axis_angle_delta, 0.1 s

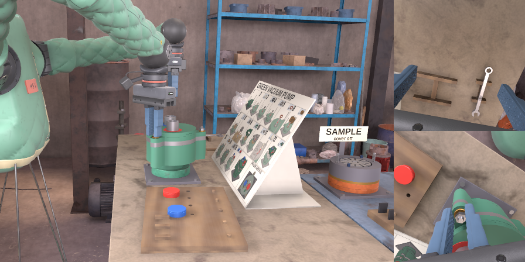R 522 -269 148, 0 0 -100, -73 69 0, 17. L 592 120 207, 0 0 -100, -6 100 0, 110. Camera 508 -1324 389, 12 97 -22, 99 -11 3

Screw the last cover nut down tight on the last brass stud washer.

right position: 0.3 -0.1 -0.1; rotation: 0.00 0.00 1.00 29.6; gripper: 2.9
left position: 0.0 0.0 -0.1
